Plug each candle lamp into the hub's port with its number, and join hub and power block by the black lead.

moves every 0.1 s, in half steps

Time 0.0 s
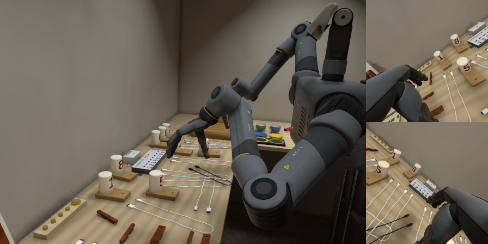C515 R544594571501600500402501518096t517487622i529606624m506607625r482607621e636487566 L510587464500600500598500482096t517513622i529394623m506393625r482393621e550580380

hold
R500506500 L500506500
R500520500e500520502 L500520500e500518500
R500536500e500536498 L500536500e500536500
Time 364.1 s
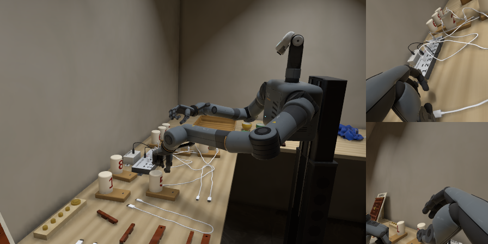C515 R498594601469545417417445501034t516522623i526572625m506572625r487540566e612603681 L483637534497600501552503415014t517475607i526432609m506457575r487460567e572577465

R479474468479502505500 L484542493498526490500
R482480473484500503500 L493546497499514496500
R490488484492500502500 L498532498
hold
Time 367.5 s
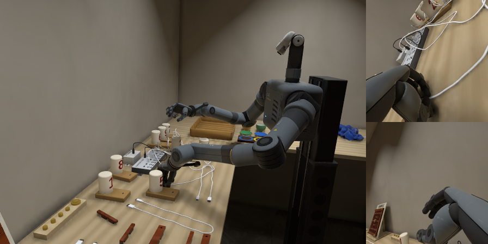C515 R495590596468537413418444507034t516522623i526572625m506572625r487540566e608610674 L486654533479598494546505412000t517461608i524449609m506456575r487460567e577585465

Lt501493496i500507496m500500497r500500497
Lt501491495i499508495
Lm500500497r500500497
Lt501492496m500500497r500500497
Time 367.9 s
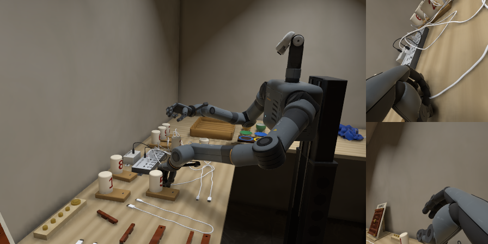C515 R495590596468537413418444507034t516522623i526572625m506572625r487540566e608610674 L486654533479598494546505412000t518461608i524449609m506456571r487460563e577585465

Lm500500497r500500497
Lm500500497r500500497
Lm500500497r500500497
Lm500500497
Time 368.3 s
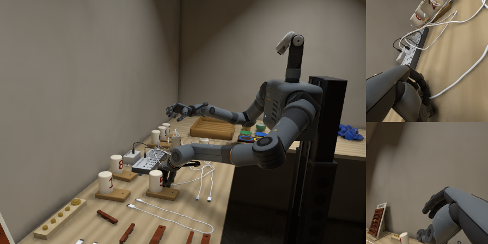C515 R495590596468537413418444507034t516522623i526572625m506572625r487540566e608610674 L486654533479598494546505412000t518461608i524449609m506456568r487460560e577585465

Lm500500497r500499498
L502502500m500500497
L512500508500500502500m500499498r500499499
L524498517r500499499
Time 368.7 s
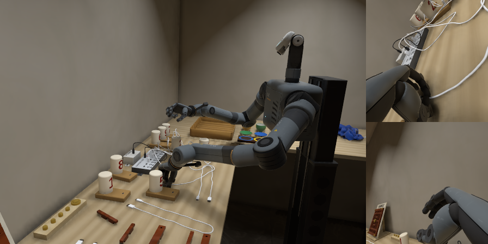C515 R495590596468537413418444507034t516522623i526572625m506572625r487540566e608610674 L488654534478597495546505412000t518461608i524449609m506456564r487459558e577585464

L530498522r500499499
L530498524t501493496i500507496r500499499
L530500524t500495498i499505498r500499499
L528500523t500496498i500504498
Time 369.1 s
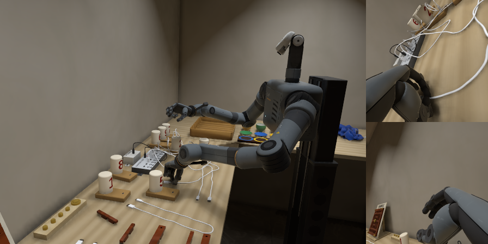C515 R495590596468537413418444507034t516522623i526572625m506572625r487540566e608610674 L494654539478597494546505412000t518461608i524449609m506455564r486457556e580587463

L518500515t500499499i500500499m500500503r500501502
R500500500 Lt500504499i501494499m500500506r500503506
Lt500508500i501489500m500502508r500501507
Lt500508500m500501508r500500507
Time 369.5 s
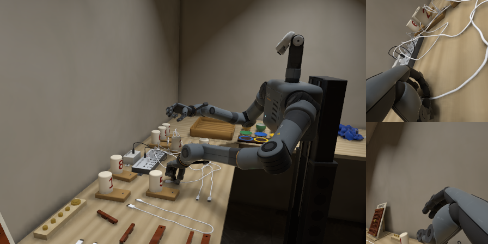C515 R495590596468537413418444507034t516522623i526572625m506572625r487540566e608610674 L495654540478597495546505412001t517466608i525441609m506457571r487459563e581588463

Lr500500505
hold
hold
L500496500t500502500i500498500
L500480498t500506501i501494500
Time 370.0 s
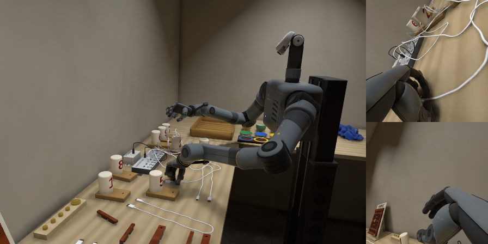C515 R495590596468537413418444507034t516522623i526572625m506572625r487540566e608610674 L495654540478597495546505412006t517470607i525438609m506456574r487460566e581588463

L493464497500500498500t500505500
L471460488500502492500
L446466479501502487500
L435478476503502487500
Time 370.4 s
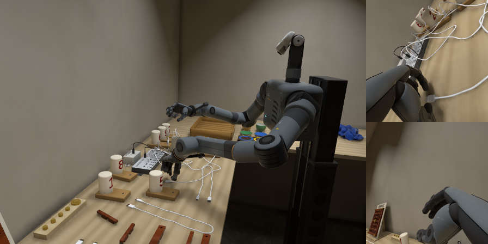C515 R495590596468537413418444507034t516522623i526572625m506572625r487540566e608610674 L490646538483598495546504411014t517475607i526432609m506456574r487460566e576583464

L442488478504504489500
L466492487
L489496496
hold
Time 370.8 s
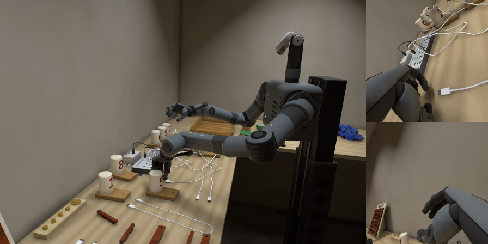C515 R495590596468537413418444507034t516522623i526572625m506572625r487540566e608610674 L482644535488599497544503410014t517475607i526432609m506456574r487460566e571581468

hold
L508514510499510496500
L515528519500520490500
L518532525501528487500
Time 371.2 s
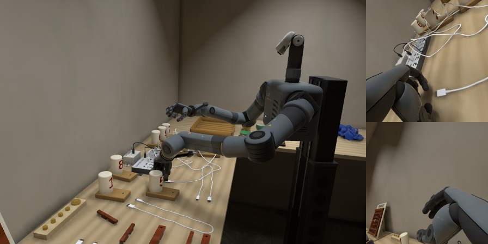C515 R495590596468537413418444507034t516522623i526572625m506572625r487540566e608610674 L484647537491600498538501407014t517475607i526432609m506456574r487460566e570582470

L515530523501530485500
L512530516501524487500
L506526509502518491500
L503514503
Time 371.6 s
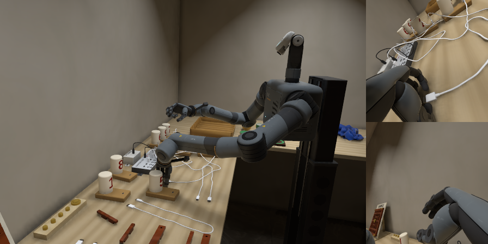C515 R495590596468537413418444507034t516522623i526572625m506572625r487540566e608610674 L486654541500600500520500402014t517475607i526432609m506456574r487460566e565585477

hold
L500500498
hold
hold
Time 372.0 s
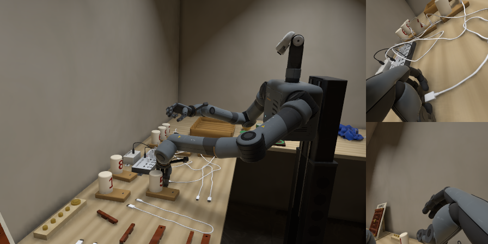C515 R495590596468537413418444507034t516522623i526572625m506572625r487540566e608610674 L486654541500600500519500402014t517475607i526432609m506456574r487460566e565585478

L500502502
L500504500
L502506500
Lt500498500i500503500
Lt500495500i500505500
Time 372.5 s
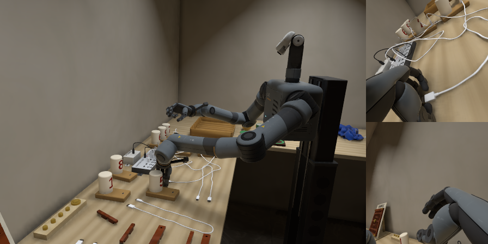C515 R495590596468537413418444507034t516522623i526572625m506572625r487540566e608610674 L486655541500600500519500402012t517474607i526434609m506456574r487460566e565585478

hold
L500506500i500504500
Li500504500
Li500504501
